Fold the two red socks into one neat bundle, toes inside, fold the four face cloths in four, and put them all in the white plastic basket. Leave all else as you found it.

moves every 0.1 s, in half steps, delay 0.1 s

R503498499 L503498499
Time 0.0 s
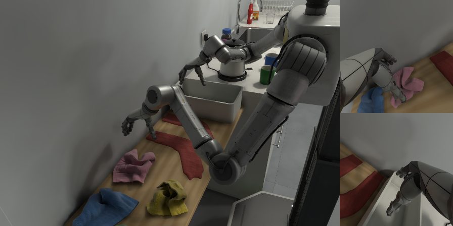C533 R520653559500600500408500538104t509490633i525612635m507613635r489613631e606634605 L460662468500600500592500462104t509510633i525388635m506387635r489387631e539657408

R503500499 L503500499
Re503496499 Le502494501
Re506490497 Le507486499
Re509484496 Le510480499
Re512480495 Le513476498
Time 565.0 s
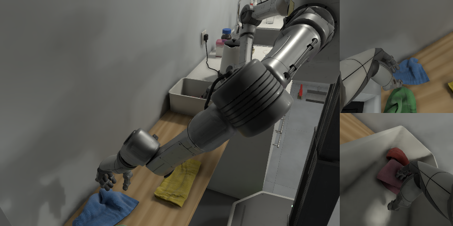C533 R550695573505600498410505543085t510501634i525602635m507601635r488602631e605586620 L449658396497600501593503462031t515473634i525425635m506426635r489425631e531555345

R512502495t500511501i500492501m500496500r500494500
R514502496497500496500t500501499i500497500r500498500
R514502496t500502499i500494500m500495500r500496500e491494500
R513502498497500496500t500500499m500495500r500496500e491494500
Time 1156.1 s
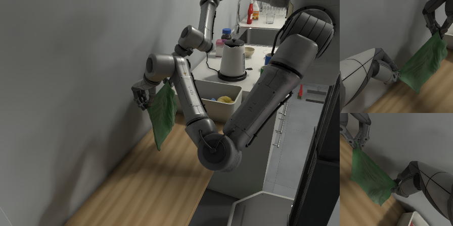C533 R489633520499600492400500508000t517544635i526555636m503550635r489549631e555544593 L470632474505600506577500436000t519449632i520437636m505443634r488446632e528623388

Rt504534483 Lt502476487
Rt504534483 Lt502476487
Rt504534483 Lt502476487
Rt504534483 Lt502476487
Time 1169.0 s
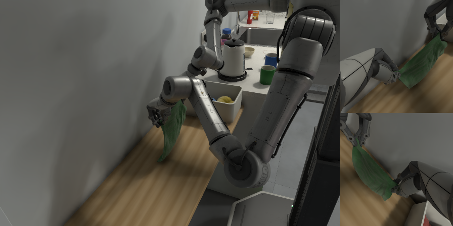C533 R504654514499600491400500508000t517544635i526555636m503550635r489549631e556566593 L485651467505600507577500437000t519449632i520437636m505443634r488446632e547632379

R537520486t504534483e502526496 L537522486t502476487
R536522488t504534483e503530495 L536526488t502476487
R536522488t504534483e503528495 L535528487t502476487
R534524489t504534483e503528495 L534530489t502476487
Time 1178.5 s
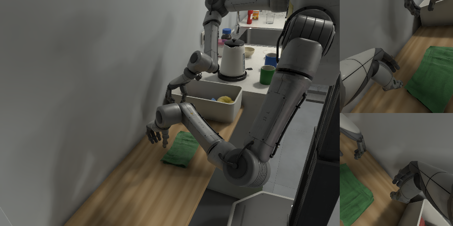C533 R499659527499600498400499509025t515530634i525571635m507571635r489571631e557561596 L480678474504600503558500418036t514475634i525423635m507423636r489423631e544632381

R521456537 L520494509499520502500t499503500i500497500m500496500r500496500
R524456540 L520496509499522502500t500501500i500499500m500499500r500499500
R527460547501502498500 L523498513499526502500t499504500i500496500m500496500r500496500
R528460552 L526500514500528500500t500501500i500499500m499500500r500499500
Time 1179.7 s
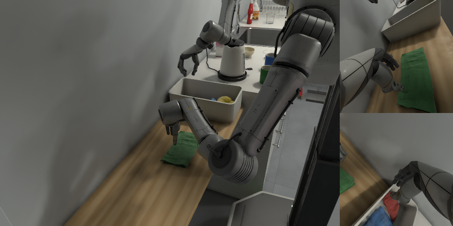C533 R517635560499600499401499514025t515530634i525571635m507571635r489571631e590538619 L496680483501600501502501400052t513483634i525415635m507415636r489414631e533623380

R534474562501502498500 L523510513502530501500t499504500i500496500m500496500r500496500
R534474559500504500500 L520510509502528501500t499506500i500494500m500494500r500494500
R533476557500504500500 L517512507500522500500t499509500i500491500m500491500r500491500
R533478557e560474510 L515514506500516500500t498511500i500489500m500489500r500489500
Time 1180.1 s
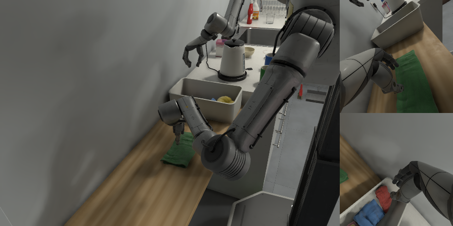C533 R524630573499600499401499516025t515530634i525571635m507571635r489571631e605533624 L500683485500600502481502402063t512489634i525410635m507409636r489409631e529621382

R531478556501502498500 L513516505500512500500t498511500i500489500m500489500r500489500
R529478555500504500500 L511518504500510500500t499509500i500491500m500491500r500491500
R528480552500504500500 L510520503500508500500
R528482552 L510524503500508500500
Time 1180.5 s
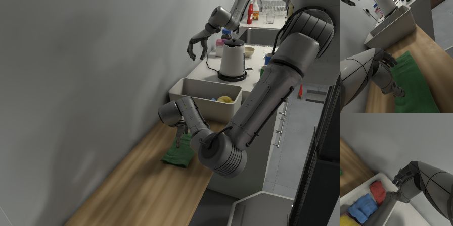C533 R530626585499600499402499518025t515530634i525571635m507571635r489571631e619529626 L503687486501600501472501404088t510501634i525397636m507397636r488396631e528622384

R528484549500502500500e559498505 L508524502500508500500
R527486547500504500500 L506524501500508500500
R526488544 L504524500500506500500
R523488542 L504522500502506501500
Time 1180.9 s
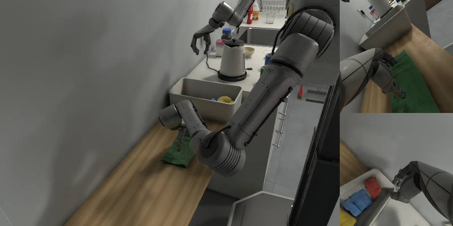C533 R536623596499600499402499519025t515530634i525571635m507571635r489571631e631528626 L504692487501600501467501406091t510502634i525396636m507396636r488395631e528623387

R520488538501502498500 L504522500502506501500
R519490536 L504520500500506500500
R518492530502502501500e528504499 L501518498500504500500
R516494525502502501500e525506500 L501514498500504500500
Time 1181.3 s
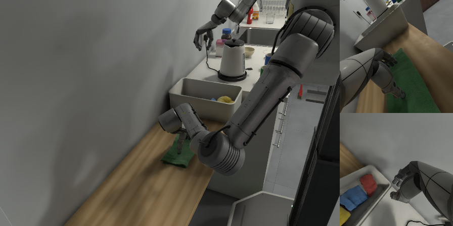C533 R540621604500600499402500520025t515530634i525571635m507571635r489571631e639527625 L505697488501600501463502407091t510502634i525396636m507396636r488395631e528624389

R511494513500502500500 L502508496
R505496503 Lt500499500i500502500r500503500
Lt500494501i500504501m500502500r500505500
L501502498t500489501i500507501m500503500r500505500
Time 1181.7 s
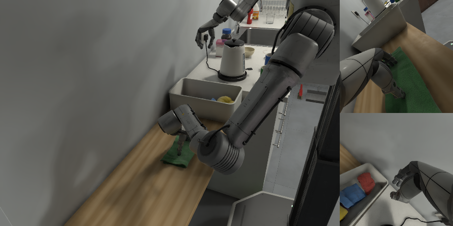C533 R542621607499600499402500521025t515530634i525571635m507571635r489571631e641528625 L505698487501600501462502408090t510502634i525396636m507396636r488396631e528624389

Lt500490501i500505501
Lt500493500r500502500
R500498496 Lt499498500m500502500r500502500
Lt499501500i500501500r500502500
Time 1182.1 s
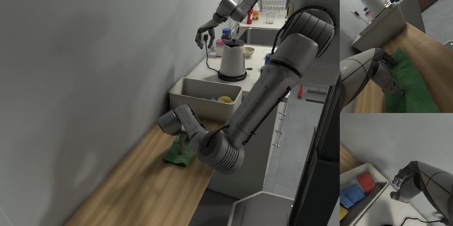C533 R541621607500600499402500521025t515530634i525571635m507571635r489571631e641528625 L505698488501600501462502408080t511495635i525400636m507398636r489401631e528624389

Lt499502500r500502500
Lt499503499i500499499
Lm500500499
Lt499504499
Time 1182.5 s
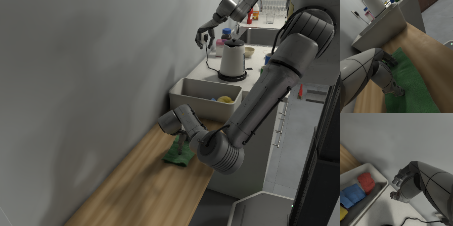C533 R541621607500600499402500521025t515530634i525571635m507571635r489571631e641528625 L505698488501600501462502408081t511497634i525400636m507399635r489403631e528624389

Lt500502500m500501500r500502500
L502502496i500501500
hold
L502504496
Li500499500
Lr500497500
Lt500500499i500501500m500502500r500496500
Lt500499500i500502500r500498500
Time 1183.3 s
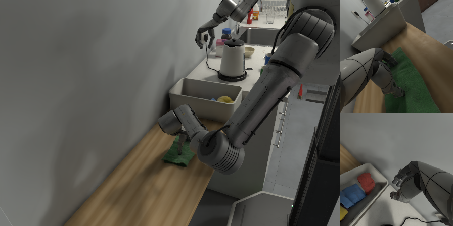C533 R541621607500600499402500521025t515530634i525571635m507571635r489571631e641528625 L505699488501600501462502408083t510499634i525400635m507399635r489403631e528624389

Lt500490500i500507500m500504500r500503500
L502504496t501481500i500512500m500508500r500505500
Lt501479500i499513500m500508500
Lt501481499i499512500m500509500r500505500
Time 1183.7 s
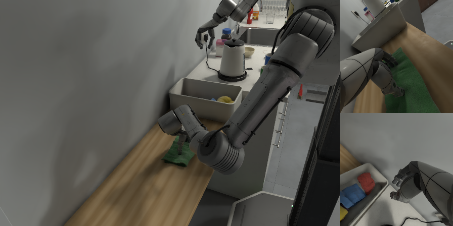C533 R541621607500600499402500521025t515530634i525571635m507571635r489571631e641528625 L505699488501600501462502408068t512490634i525408635m507404635r489405631e528624389

L501504498503500499500t501483498i500512499m500510500r500508500
Lt500490498m500510500r500510500
Lt499496499m500506500r500507500
L502504496t498504500i500498500m500501500r500501500
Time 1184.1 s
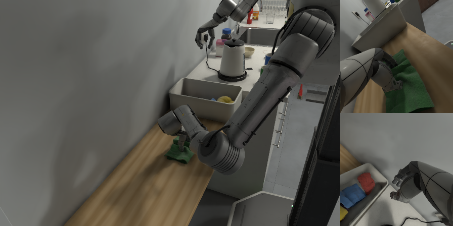C533 R541621607500600499402500521025t515530634i525571635m507571635r489571631e641528625 L504699488501600502462503408040t515474633i524420635m507415635r489415631e528624389

R502496496 Lt498508501i500496501
Lt498510501i500495501m500498501r500498500
Lt499507501i501498501m500501501r500501500
Lt499505501m500502501r500502500
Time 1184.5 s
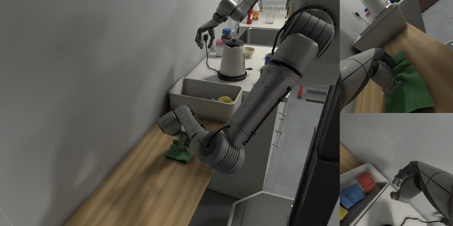C533 R541620607499600499402500521025t515530634i525571635m507571635r489571631e641528625 L505699488501600503462503408047t514479633i524417635m507415635r489414631e528624389

L502504496501500498500t500500501i500503500m500503500r500504500
Lt500497500m500501500r500505500
Lt501489499i499506499m500503499r500506500
Lt501481496i499510498m500505498r500505500
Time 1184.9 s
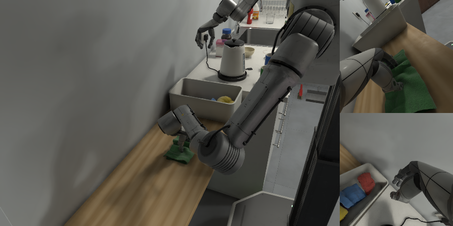C533 R541620607500600499402500521025t515530634i525571635m507571635r489571631e641528625 L505699488501600503462503408046t514480634i525419636m507417635r489419631e528624389

Lt502480496i499511498m500506499
Lt501484496i500509498m500506499r500504500
Lt500490498i500507499m500506500r500504500
Lt499492498i500507499m500506500r500505500
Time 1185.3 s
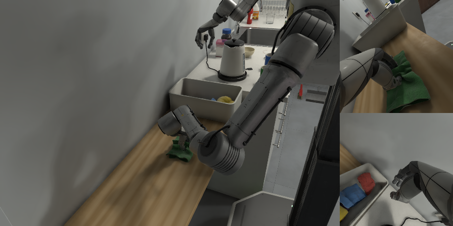C533 R541620607500600499402500521025t515530634i525571635m507571635r489571631e641528625 L505699488502600503462503408020t517462631i524428634m507423634r489424631e528624389

L500504496t499493498i500507499r500504500
L500504496503500499500t500492498i500507499m500505500r500504500
Lt500491498i499507499m500505499r500504500
Lt500491498i499507499m500505499
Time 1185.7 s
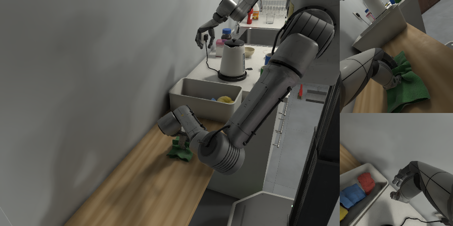C533 R541620607499600499402500521025t515530634i525571635m507571635r489571631e641528625 L505699488502600504461505408016t517461631i525431634m507427635r489429631e529624389

Lt500490497i499508498m500506499r500504500
Lt500490497
Lt500489497i499509498r500503500
Lt500489497m500505499
L502506496t500489496r500503499
Lt500488496i500510497m499506498
L500504496t500488496r500503499
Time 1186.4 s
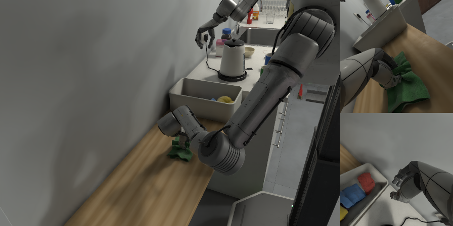C533 R541620607500600499402500521025t515530634i525571635m507571635r489571631e641528625 L505699488502600505461505408013t517460632i524432635m507429635r489432632e529624389

Lt500488496
Lt500488496r500503500
Lt500488496
Lt500488496
Lt500488496
Lt501488496
Lt501488496
Lt501488496
Lt501488496
Lt501488496
Lt501488496
Lt501487496
Lt501487496
Lt501487496m500506499
Lt501487496i498510497r500503499
Lt501487495
L502504496t501487495i499511497m500506498
L502496496t501487495i499511497
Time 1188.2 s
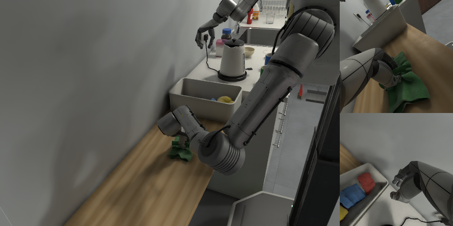C533 R541620607500600499402500521025t515530634i525571635m507571635r489571631e641528625 L505699488502600504461505408011t517460632i524433635m506431635r489434632e528624389

L502488496t501486495m500506498r500503499
L501478498t501486495
R502498496 L501472498497498501500t501486495m500506498
L501466498t501486495
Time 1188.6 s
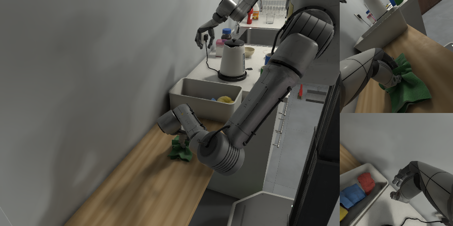C533 R541620607500600499402500521025t515530634i525571635m507571635r489571631e641528625 L505695488502600503462504408011t517460632i525433635m506432635r489435631e528623388

L501464498497500501500t501486495r500502500
L501460498t501486495
L501458498499500502500t501486495
L502456501t501486495i499511497
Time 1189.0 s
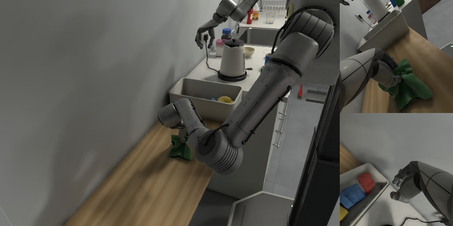C533 R541621607500600499402500521025t515530634i525571635m507571635r489571631e641528625 L505687487501600502462502407011t517460633i525434635m506432635r489436632e526620386

L504454502497500501500t501486495
L504452502t501485495
L503454504t501485495m500506498r500502500
L504456505t501485495
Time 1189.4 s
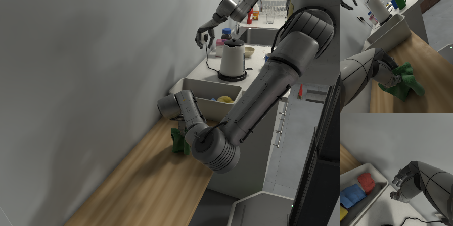C533 R541621607500600499402500521025t515530634i525571635m507571635r489571631e641528625 L505678488500600501462501407010t517460633i525434635m506432635r489436632e523617385

L505460507t501484494
L505462512500500500500t501484494i498511496m500506498r500502499
L505464516t501484494
L506466522t501484494
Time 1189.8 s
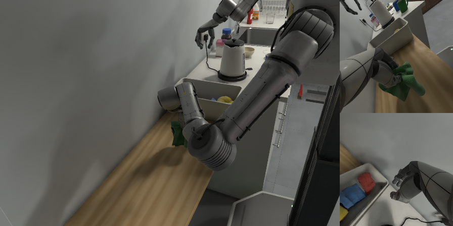C533 R541621606500600499402500521025t515530634i525571635m507571635r489571631e641528625 L506670491500600500462500407010t517460633i524434635m507433635r489437632e521615386

L508470523t501484494i499511496
L508474523t501484494
L508478523t501484494
L507482520t501484494
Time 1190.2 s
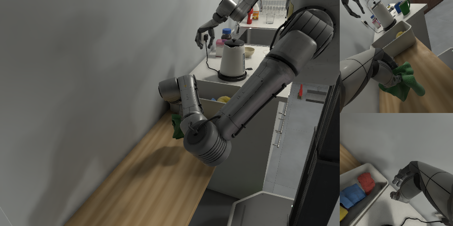C533 R541621607500600499402500521025t515530634i525571635m507571635r489571631e641528625 L507664496500600500462500407010t517460633i525434635m507433635r489438632e518615390

L506484515t501484494
L503490506t501484494
Lt501484494
Lt501484494
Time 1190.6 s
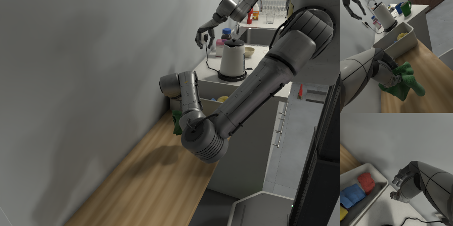C533 R541621607500600499402500521025t515530634i525571635m507571635r489571631e641528625 L508663499500600500462500407010t517460633i525434635m507433635r489437632e517615392

Lt501484494
Lt501484494
Lt501484494
Lt501484494
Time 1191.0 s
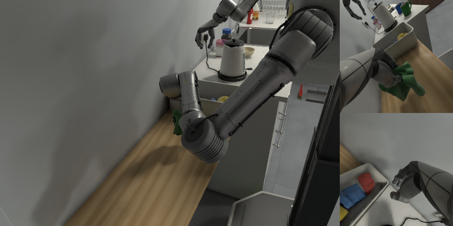C533 R541621607500600499402500521025t515530634i525571635m507571635r489571631e641528625 L508663498500600500462500407010t517460633i525434635m507433635r489437632e517615392

L500500496t501484494
Lt501484494
Lt501484494
Lt501484494
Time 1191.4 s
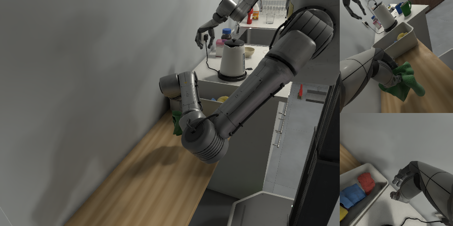C533 R541621607500600499402500521025t515530634i525571635m507571635r489571631e641528625 L507663498500600500462500407010t517460633i525434635m507433635r489437632e518615391

Lt501484494
Lt501484494
Lt501484494
Lt501484494
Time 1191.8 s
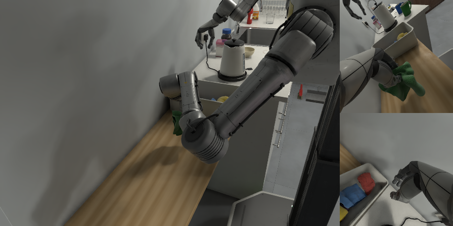C533 R541621607500600499402500521025t515530634i525571635m507571635r489571631e641528625 L507663498500600500462500407010t517460633i525434635m507433635r489437632e518615391

Lt501484494
L503498499t501484494
L507496513t501484494
L512492527t501484494
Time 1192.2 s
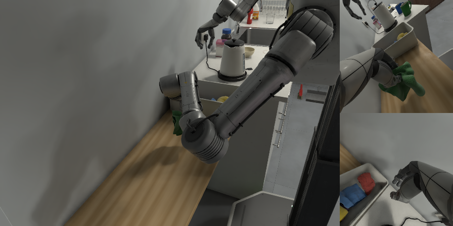C533 R541621606500600499402500521025t515530634i525571635m507571635r489571631e641528625 L508663499500600500462501407010t517460633i525434635m507433635r489438632e517615392

L516492538t501484494
L517492544t501484494
L518490546t501484494
L519490549t501484494
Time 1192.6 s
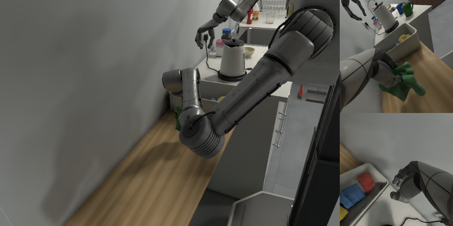C533 R541621607500600499402500521025t515530634i525571635m507571635r489571631e641528625 L511661508500600500462500407010t517460633i525434635m507433635r489438632e516617401

L519490552t501484494
L520492554t501484494
L524492556t501484494
L525492559t501484494
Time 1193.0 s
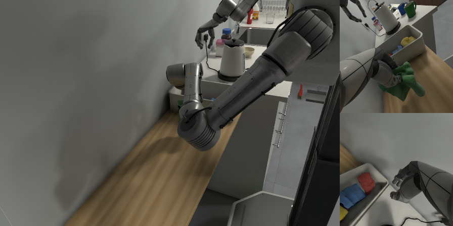C533 R541621607500600499402500521025t515530634i525571635m507571635r489571631e641528625 L515660520500600500462500407010t517460633i525434635m507433635r489438632e515619412

L525494559499502502500t501484494
L525496562t501484494
L527496563t501484494
L527498563t501484494
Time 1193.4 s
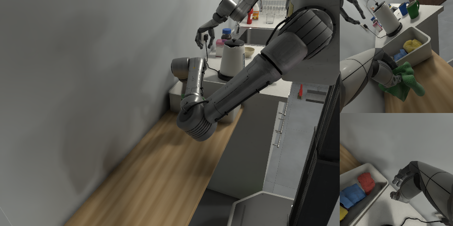C533 R541621607500600499402500521025t515530634i525571635m507571635r489571631e641528625 L520659534500600499462499408010t517460633i525435635m507433635r489438632e515620425

L526498565t501484494
L526498565t501484494e515506568
L526498560t501484494
L525498555t501484494
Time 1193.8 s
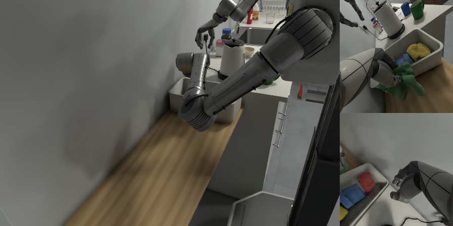C533 R541621607500600499402500521025t515530634i525571635m507571635r489571631e641528625 L526659548500600499461499408010t517460633i525435635m507433635r489438632e517621439

L522502551t501484494
L521508546t501484494
L519520540t501484494
L516528536t501484494
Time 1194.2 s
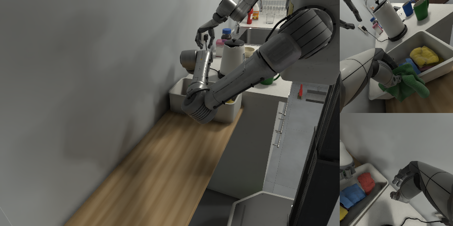C533 R541621607500600499402500521025t515530634i525571635m507571635r489571631e641528625 L530662558500600499461499408010t517460633i525435635m507433635r489438632e520621449

L516534534t501484494
L514536528t501484494
L514538524t501484494
L512538520t501484494
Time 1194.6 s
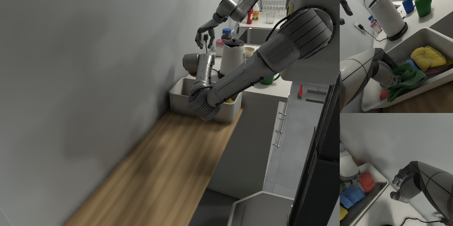C533 R541621607500600499402500521025t515530634i525571635m507571635r489571631e641528625 L533670565500600499461499408010t517460633i525435635m507433635r489437632e525622456

L510538519t501484494
L510536519t501484494
L510534519t501484494
L512528520t501484494
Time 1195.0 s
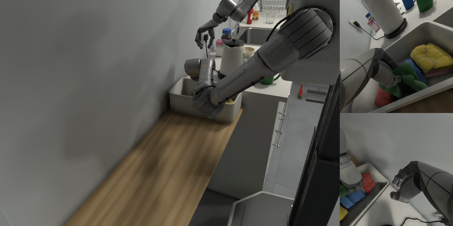C533 R541621607500600499402500521025t515530634i525571635m507571635r489571631e641528625 L535678570500600499461499408010t517460633i525435635m507433635r489437632e529623460

L511524522t501484494
L513520523t501484494
L511518522t501484494e506488531
L511514522t501484494e497478530
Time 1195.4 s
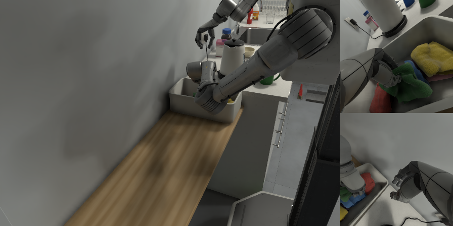C533 R541621607500600499402500521025t515530634i525571635m507571635r489571631e641528625 L537683575500600499461499408010t517460633i525435635m507433635r489437632e532623466

L511512522t501484494e496476532
L511510522t501484494e503480531
L510508519t501484494e506482531
L510506519t501484494e505480528
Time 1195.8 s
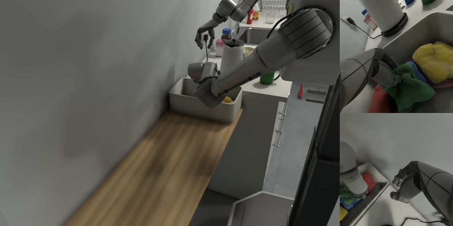C533 R541621607500600499402500521025t515530634i525571635m507571635r489571631e641528625 L539686580500600499462499408010t517460633i525435635m507433635r489437632e532619472

L511504517t501484494e505482528
L508504514t501484494e504484525
Lt501484494e503488515
Lt501484494
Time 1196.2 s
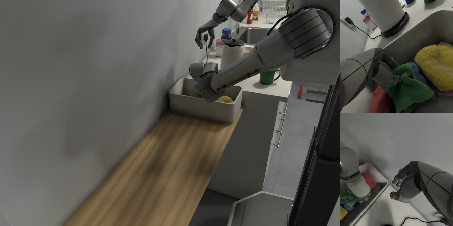C533 R541621607500600499402500521025t515530634i525571635m507571635r489571631e641528625 L540687583500600499461499408010t517460633i525435635m507433635r489437632e532616476

L502498496t501484494
Lt501484494
Lt501485495
L500500496t500493497i499504498m500501498r500496500
L499502493t498508501i500493500m500493500r500488500e492490502
L499502490t497517501i500487500m500488500e487486502
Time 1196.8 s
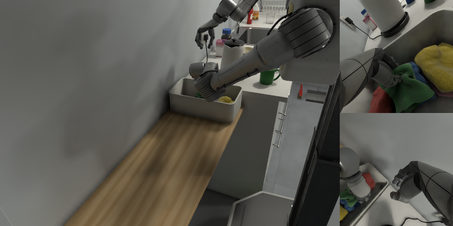C533 R541621607500600499402500521025t515530634i525571635m507571635r489571631e641528625 L540687583500600499461499408012t517461633i524434635m507432635r489435632e531615476

L498500492t497518501i501487500m500488500r500487500e487486502
L499498490t497516500m500493500e488488500
L499498490t499506500i500497500m500498500e488488500
L499498490t500501500e488488500
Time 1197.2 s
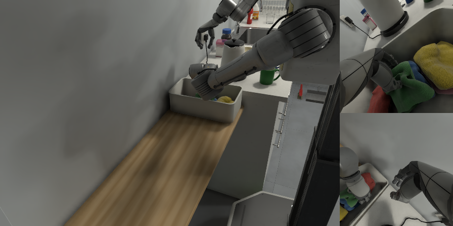C533 R541621607500600499402500521025t515530634i525571635m507571635r489571631e641528625 L540688582500600500461499408044t514480634i525420635m507420635r489421632e528613475

L499496490t500498500e490488501
L500496491e489486503
L499498493e491484504
L499498493e492486507
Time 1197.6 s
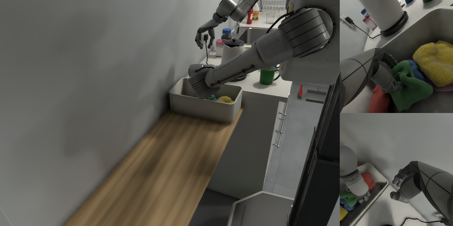C533 R541621607500600499402500521025t515530634i525571635m507571635r489571631e641528625 L539688581500600500461499408042t514479634i525420635m507420635r489420632e526611474

L500494496e493486505
L502490496e494488503
L502484496e495490502
L502476496e493490501
